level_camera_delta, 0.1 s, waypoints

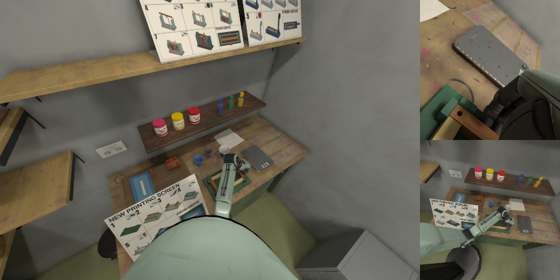R 207 878 511, -2 100 -7, 85 6 52, 16, tips 19 38 149, 31 73 149, 8 73 150, -14 51 68. Base. Head -2 47. Camera 918, 0 73 68, 100 0 0

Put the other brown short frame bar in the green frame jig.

R500500500498500500501t500500500i500501500m500501500r500499501 B501500500
